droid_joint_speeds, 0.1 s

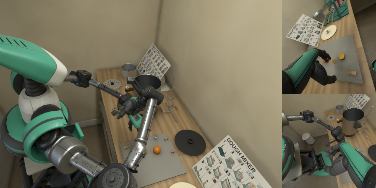R joints 119 72 -99 115 138 -84 14, 307 -170 412, -68 17 -71, 58 72 -38, 29, tips 15 25 124, 24 69 125, 6 69 125, -10 40 66, -21 39 60. L joints 65 18 -78 91 68 -57 -7, 432 -119 142, 0 1 -100, -25 97 1, 59, tips 15 -10 124, 24 -84 126, 6 -84 125, -9 -40 65, -21 -39 59. Torso joints 322. Base. Camera 34 -704 1034, 45 63 -64, 84 -54 6

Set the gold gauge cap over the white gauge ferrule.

[0.00, -0.01, 0.00, -0.01, 0.00, 0.00, 0.00, 0.69, 0.000, 0.000, 0.000, 0.000, 0.000, 0.000, 0.000, 0.000, 0.000, 0.000, 0.000, 0.000, 0.000, 0.000, 0.000, -0.18, -0.66, -0.16, -0.79, 0.06, 0.22, -0.50, 0.38, 0.000, 0.000, 0.000, 0.000, 0.000, 0.000, 0.000, 0.000, 0.000, 0.000, 0.000, 0.000, 0.000, 0.000, 0.000, 0.000, 0.000, 0.000, 0.00]
